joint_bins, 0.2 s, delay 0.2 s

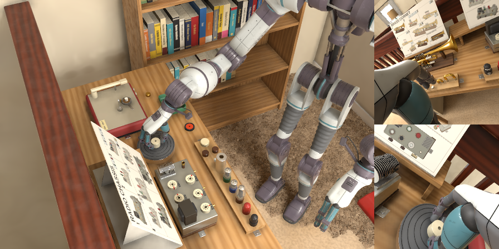R joints 17 25 -6 102 6 -78 33, 658 -366 52, 0 -1 -100, 92 -38 1, 31, tips 22 32 153, 35 82 154, 9 85 154. L joints 61 78 -71 125 43 -58 58, 556 356 212, 0 0 -100, -100 0 0, 119, tips 21 14 152, 30 -130 154, 6 -130 154. Torso joints 569. Base. Camera 1369 478 1404, -48 -45 -75, -68 73 0

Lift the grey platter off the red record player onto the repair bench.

128 128 128 128 128 128 128 102 128 124 128 127 134 128 128 132 128 128 128 128 128 128 128 128 255 128 128 128 128 128 128 128 128 128 128 128 128 128
